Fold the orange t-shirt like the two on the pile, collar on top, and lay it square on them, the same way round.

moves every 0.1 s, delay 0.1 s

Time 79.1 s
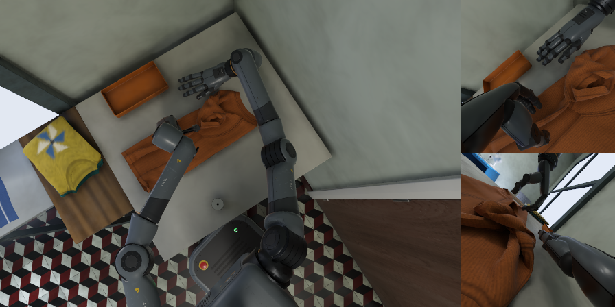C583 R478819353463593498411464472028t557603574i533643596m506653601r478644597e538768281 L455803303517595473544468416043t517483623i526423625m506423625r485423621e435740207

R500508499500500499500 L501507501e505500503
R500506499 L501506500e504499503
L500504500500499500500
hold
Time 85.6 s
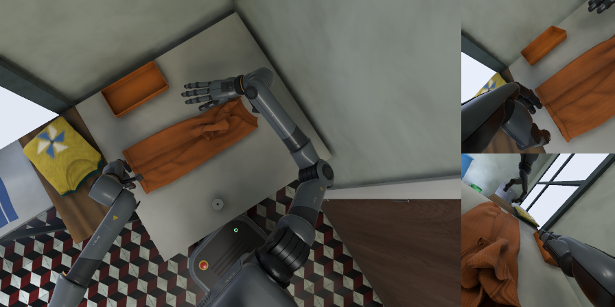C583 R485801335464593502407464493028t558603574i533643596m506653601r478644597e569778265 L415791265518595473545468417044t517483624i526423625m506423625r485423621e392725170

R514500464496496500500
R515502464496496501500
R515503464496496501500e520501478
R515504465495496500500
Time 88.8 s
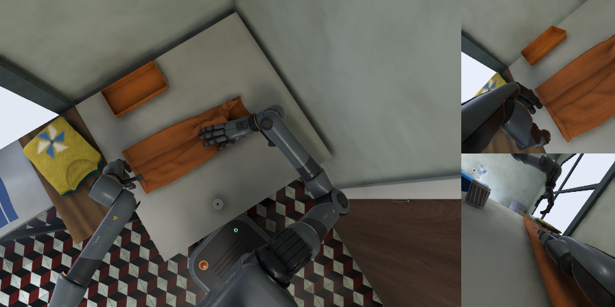C583 R496822303463591482409461489028t558603574i533643596m506653601r478644597e582787242 L415791265518595473545468417044t517483623i526423625m506423625r485423621e392725170

R490500516
R490500517500502500500
R490500517
R489499518501502499500e490497515
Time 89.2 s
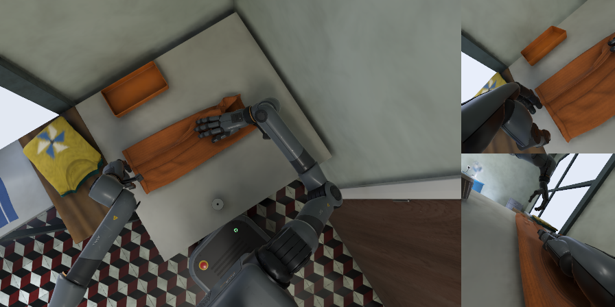C583 R492822311462591483409460492029t558603574i533643596m506653601r478644597e577787247 L415791265518595473545468417044t517483624i526423625m506423625r485423621e392725170

R489499518e490497515
R489500517500502500500e488498514
R490500517
R490500517501501500500
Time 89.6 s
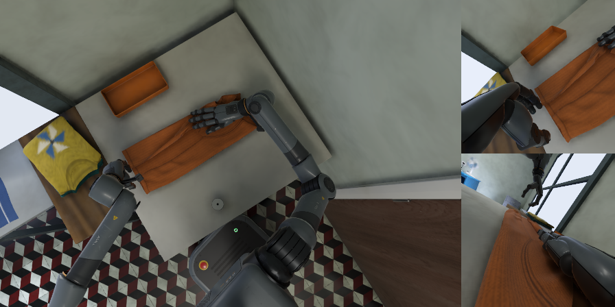C583 R487822319462591484408461494029t558603574i533643596m506653601r478644597e572786254 L415791265518595473545468417044t517483624i526423625m506423625r485423621e392725170

R490500517501502500500
R490500516
R493500512
R497500506
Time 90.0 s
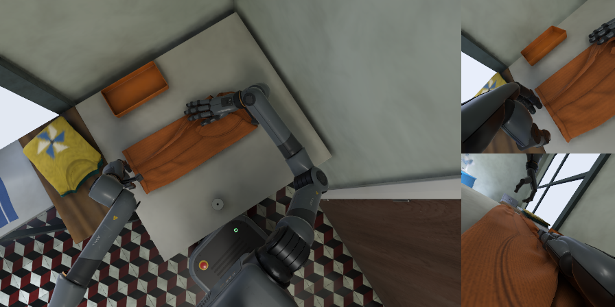C583 R483822326462591485408461495029t558603574i533643596m506653601r478644597e566785259 L415791265518595473545468417044t517483624i526423625m506423625r485423621e392725170

hold
hold
hold
hold
R500496502
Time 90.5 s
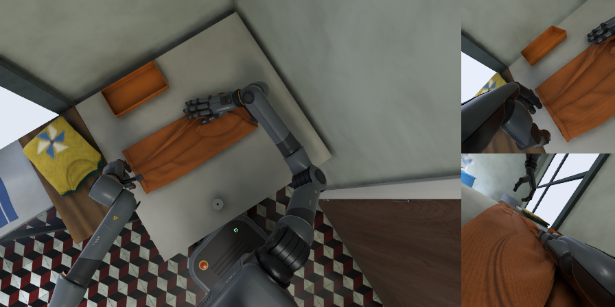C583 R483822327462591485408461495029t558603574i533643596m506653601r478644597e564785261 L415791265518595473545468417044t517483624i526423625m506423625r485423621e392725170

R501491503500501500500
R502488503500502499500
R504488501500503499500
R507486499500506498500
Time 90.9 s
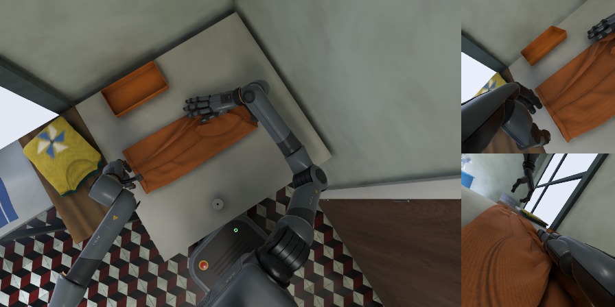C583 R483819328462592486408462497029t558603574i533643596m506653601r478644597e565784261 L415791265518595473545468417044t517483624i526423625m506423625r485423621e392725170

R510486496501509496500
R512486493501511496500
R514486491501512496500
R515487489500513495500
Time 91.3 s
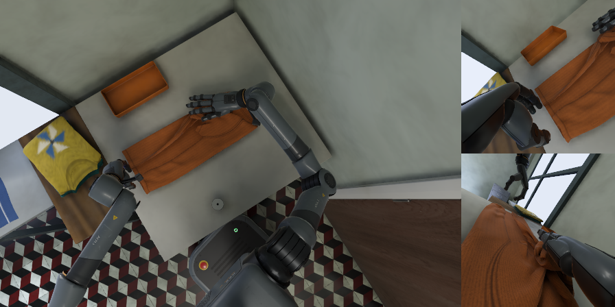C583 R487813326465593491406466508029t558603574i533643596m506653601r478644597e573783257 L415791265518595473545468417044t517483624i526423625m506423625r485423621e392725170

R517489488500513495500
R518491487501513496500
R518493485501512496500
R517495484501512495500
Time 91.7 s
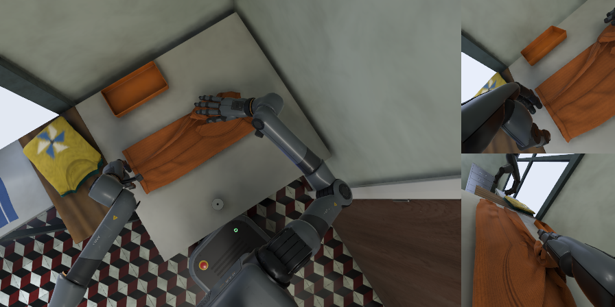C583 R494808321471596498408472527029t558603574i533643596m506653601r478644597e584781248 L415791265518595473545468417044t517483624i526423625m506423625r485423621e392725170

R517497484501513495500
R515499484500512495500
R514500484500512495500
R511502485501511495500
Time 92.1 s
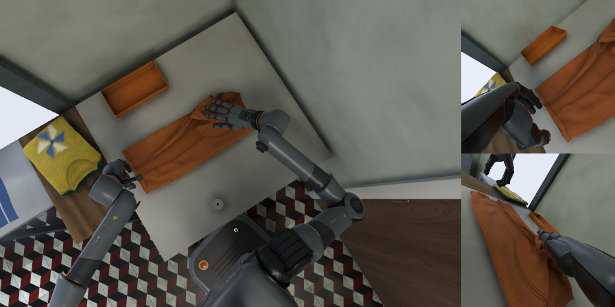C583 R502807314478597504413479544029t558603574i533643596m506653601r478644597e592779237 L415791265518595473545468417044t517483624i526423625m506423625r485423621e392725170

R509504485501510496500
R507505486500509496500
R505505488500508496500
R503505490500507497500
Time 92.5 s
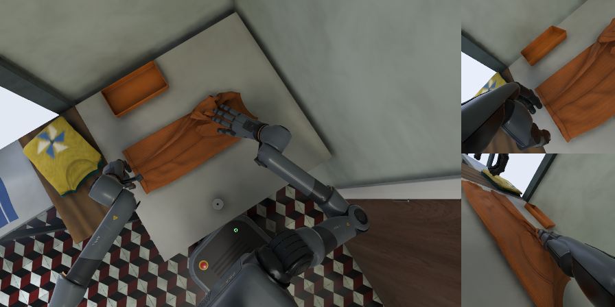C583 R506808308485599508420484557029t558603574i533643596m506653601r478644597e594780228 L415791265518595473545468417044t517483624i526423625m506423625r485423621e392725170

R502505491500506498500
R501503494501504498500
hold
hold
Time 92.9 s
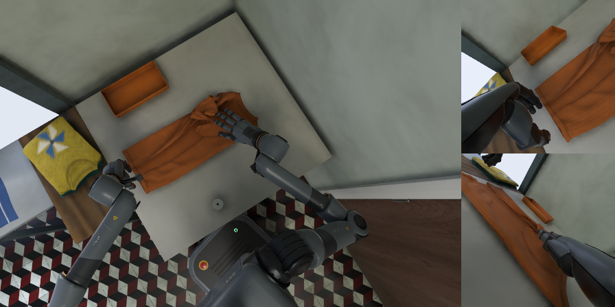C583 R508810304490599510425486565029t558603574i533643596m506653601r478644597e594782223 L415791265518595473545468417044t517483624i526423625m506423625r485423621e392725170

hold
R498506498
R495512496
R494514494
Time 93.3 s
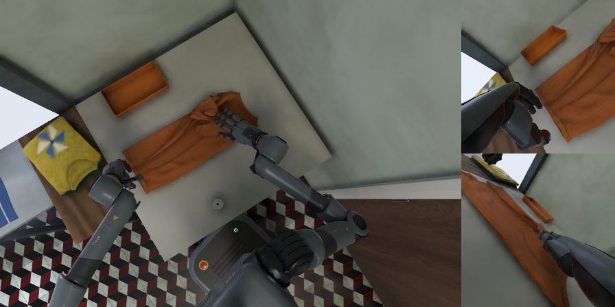C583 R507811304490599510425486565029t558603574i533643596m506653601r478644597e594782223 L415791265518595473545468417044t517483624i526423625m506423625r485423621e392725170

R494514494
R493511498
R492507504
R491504509
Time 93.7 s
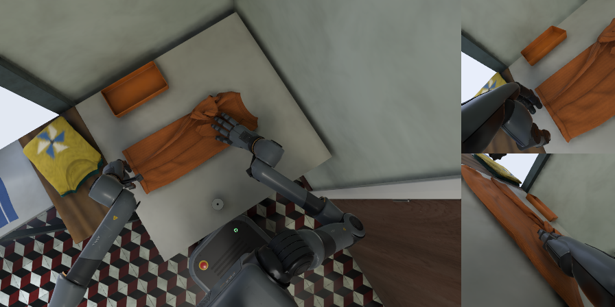C583 R504817302490599510425486565029t558603574i533643596m506653601r478644597e592784221 L415791265518595473545468417044t517483624i526423625m506423625r485423621e392725170

R489503513
R489501516
R489500517
R488500518
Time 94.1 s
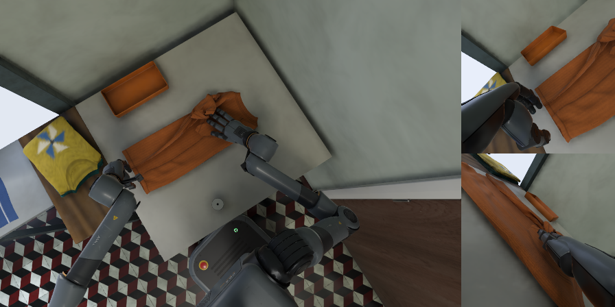C583 R500818308490599510425486565029t558603574i533643596m506653601r478644597e588787228 L415791265518595473545468417044t517483624i526423625m506423625r485423621e392725170

R488500519
R488500520
R488500519
R488500519
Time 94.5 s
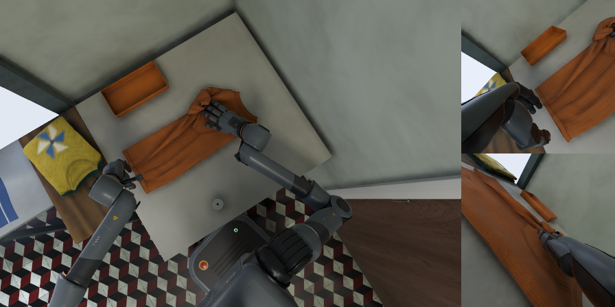C583 R495818316490599510425486565029t558603574i533643596m506653601r478644597e583788237 L415791265518595473545468417044t517483624i526423625m506423625r485423621e392725170

R489500519500499500500
R489500520
R489500520
R489500519
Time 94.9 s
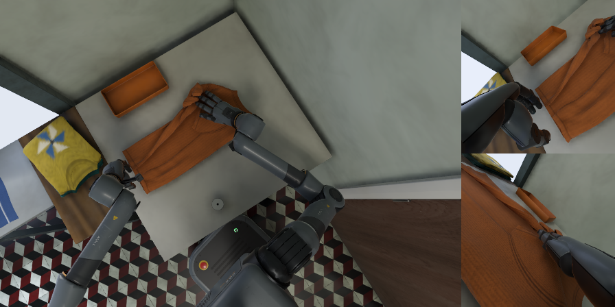C583 R490818325490599509424486564029t558603574i533643596m506653601r478644597e578788245 L415791265517595473545468417044t517483624i526423625m506423625r485423621e392725170

R489500519
R489500520
R489500519
R490500518
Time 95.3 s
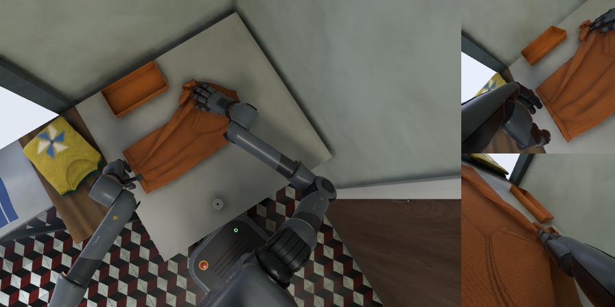C583 R485819334490599509424486564029t558603574i533643596m506653601r478644597e572788252 L415791265517595473545468417044t517483624i526423625m506423625r485423621e392725170

R491500516
R495499509
R498499503
hold
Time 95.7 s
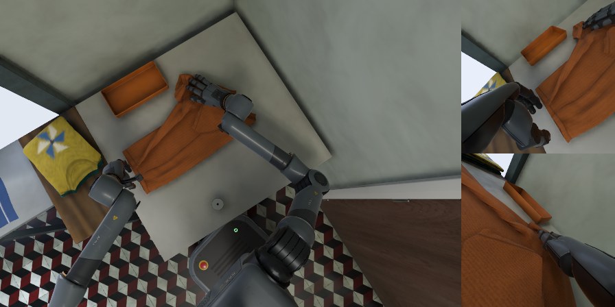C583 R482819340490599509424486564029t558603574i533643596m506653601r478644597e567787257 L415792265518595473545468417044t517483624i526423625m506423625r485423621e392725170

hold
hold
hold
R497499505
R493498511
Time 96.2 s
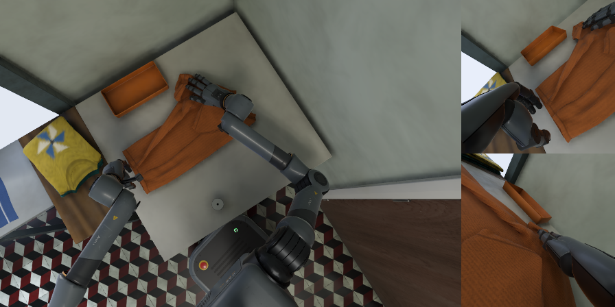C583 R482819340490599509425486564029t558603574i533643596m506653601r478644597e566787257 L415791265518595473545468417044t517483623i526423625m506423625r485423621e392725170

R491498514
R490499514
R490498514
R490497515
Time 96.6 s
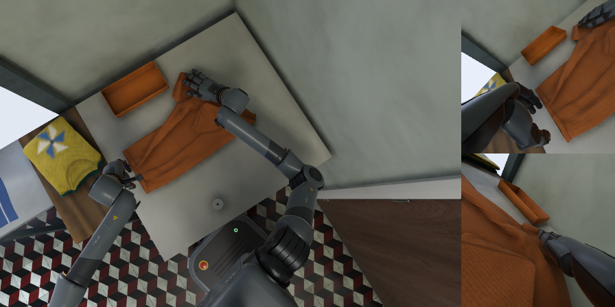C583 R478818346490599509425486564029t558603574i533643596m506653601r478644597e562786261 L415791265518595473545468417044t517483624i526423625m506423625r485423621e392725170

R491497515
R493496514
R495492513
R496488511
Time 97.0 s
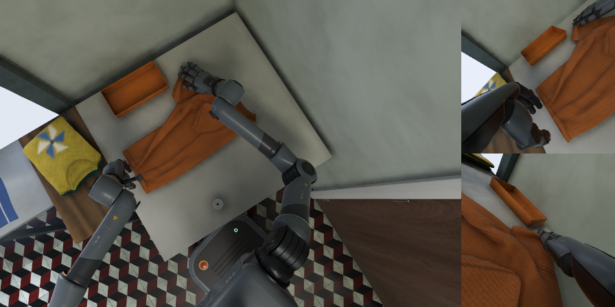C583 R474817352489599509425486564029t558603574i533643596m506653601r478644597e556784266 L415791265518595473545468417044t517483624i526423625m506423625r485423621e392725170

R499483509500500499500
R503478507499500497500
R508476505498500497500
R513474503497500497500
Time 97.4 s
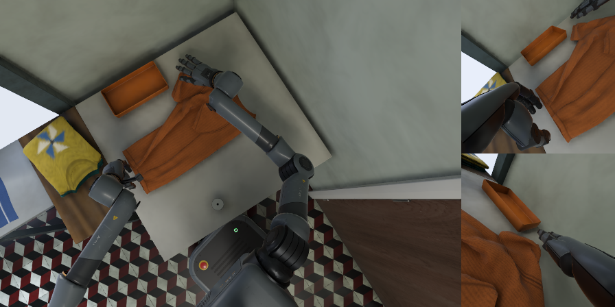C583 R474810357491599508424488564029t558603574i533643596m506653601r478644597e553780270 L415791265518595473545468417044t517483624i526423625m506423625r485423621e392725170

R518475500497501497500
R521475497498501498500
R523479492498500498500
R525482490497500497500
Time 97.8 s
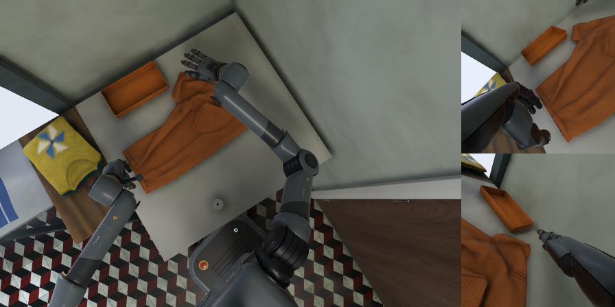C583 R481799356495600505424493565029t558603574i533643596m506653601r478644597e557775272 L415791265518595473545468417044t517483624i526423625m506423625r485423621e392725170

R524486489497500497500
R520490490497500497500
R512495493
hold
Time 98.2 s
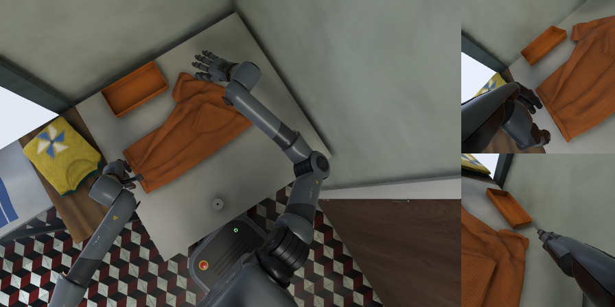C583 R491792352499600501424499565029t558603574i533643596m506653601r478644597e565773271 L415791265518595473545468417044t517483623i526423625m506423625r485423621e392725170

hold
hold
Rt503498501i500498503m500499501
Rt516485509i499490511m500493507r500498502
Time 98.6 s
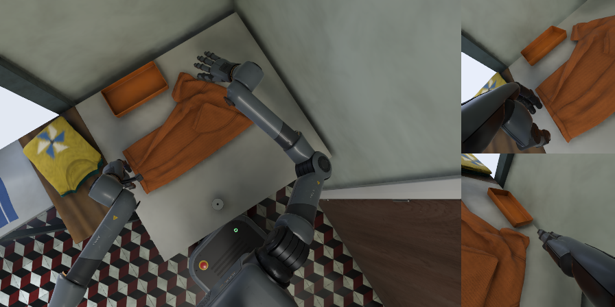C583 R492792351500600500424500565029t558603574i533643596m506653601r478644597e565773271 L415791265518595473545468417044t517483624i526423625m506423625r485423621e392725170

Rt521458527i498481518m500482515r501489510
Rt504430542i497473520m500468519r502477518 L500500500
Rt464412541i497475516m500467515r503471519
Rt444425523i498482510m500477508r502480511
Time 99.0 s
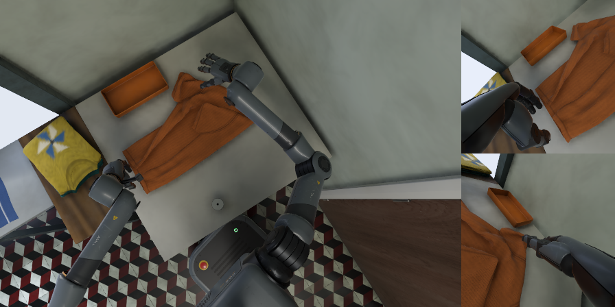C583 R492792351500600500424500565048t579564600i531624614m506634617r479632608e565773271 L415791265518595473545468417044t517483624i526423625m506423625r485423621e392725170

Rm500486503r501485506
Rt478478497
Rt488491497
hold
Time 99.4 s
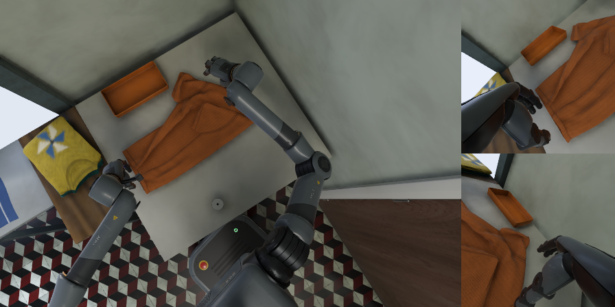C583 R492792351500600500424500565096t524491623i529606623m506608625r482608620e565773271 L415791265518595473545468417044t517483624i526423625m506423625r485423621e392725170

hold
hold
R499500500t499503501i500498501m500499500r500499500
R494499502500498500500t500513502i499489502m500494500r501493500
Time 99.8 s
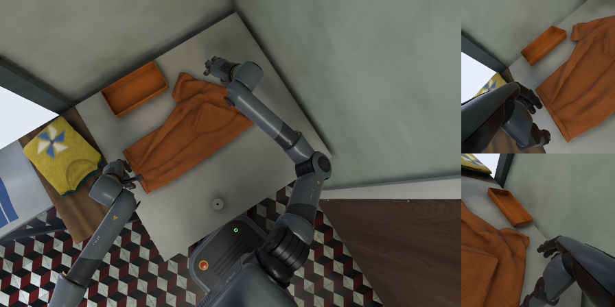C583 R492792351500600500424500565096t517487622i529606623m506607625r482607621e565773271 L415791265518595473545468417044t517483624i526423625m506423625r485423621e392725170

R489499505500496500500t500518502i498484502m500488500r501488500
R485499506500495500500i499487500m500489500r501488500
R484499506500495500500t500510500i499491500m500489500r501488500
R483499506500494500500t500510500i499491500m500488500r501488500
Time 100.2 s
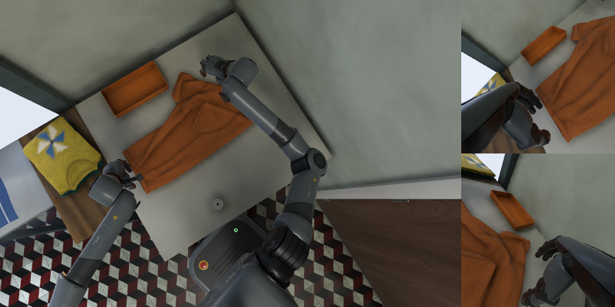C583 R487792353500600500420500561071t517505624i527590625m506595625r483594621e561771273 L415792265518595473545468417044t517483624i526423625m506423625r485423621e392725170

R483499506500494500500t500512500i499489500m500488500r501488500
R482500507501494500500t500511500i499491500m500488500r501488500
R481501507501493500500t500509500i499490500m500488500r501488500
R481501506500493500500t500508500i499494500m500488500r501489500
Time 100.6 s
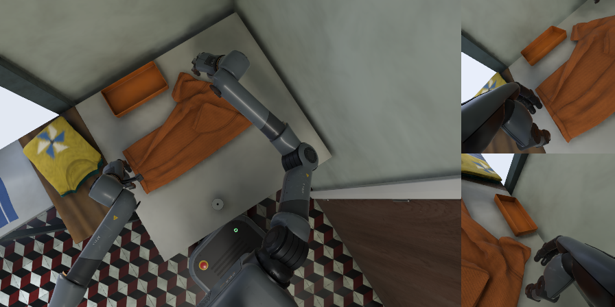C583 R480792356500600500415500553045t517517624i526578625m506580625r485579621e554769277 L415791265517595473545468417044t517483624i526423625m506423625r485423621e392725170

R481501506500493500500t500502500i499493500m500494500r500495500
R482502506500492501500t500503500m500495500r500496500
R483503506500492501500t500503499i500495499m500498499
R483503505501492500500t500511497i499493498m500496499
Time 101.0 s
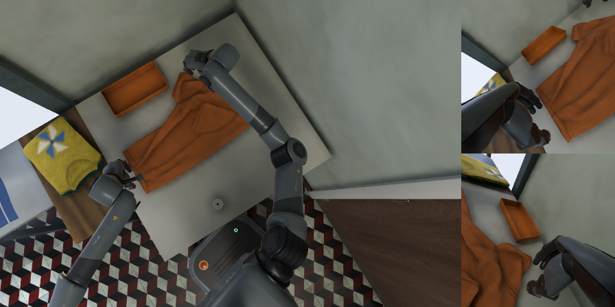C583 R472793359500600499409500542031t517522624i526570625m506571625r485570621e545767280 L415791265517595473545468417044t517483623i526423625m506423625r485423621e392725170

R484503505501492500500t500501500i500500499m500499500
R485504505500492500500i500502500
R486506504500493500500
R487507504500493500500
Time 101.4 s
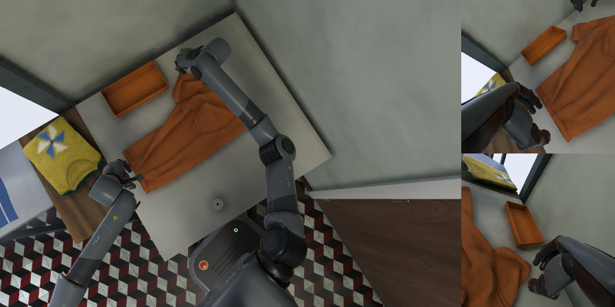C583 R465795361500600500405500531027t517525624i525568624m506569625r485569621e536764283 L415791265517595473545468417044t517483624i526423625m506423625r485423621e392725170

R489507503500492500500
R491506503501492500500
R491508502501493500500
R493508502500494500500
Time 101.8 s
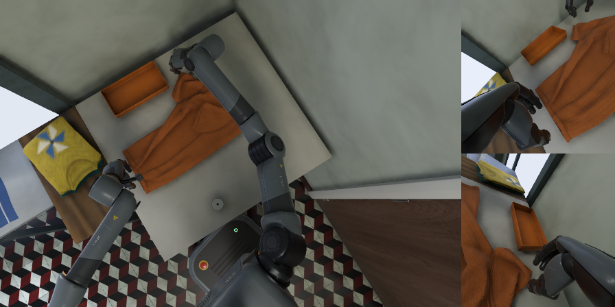C583 R460798363500600500402500520028t517525624i526569624m506569625r485569621e528760284 L415791265518595473545468417044t517483624i526423625m506423625r485423621e392725170

R494508502500496500500
R495508501500498500500
R496508501
R497508500
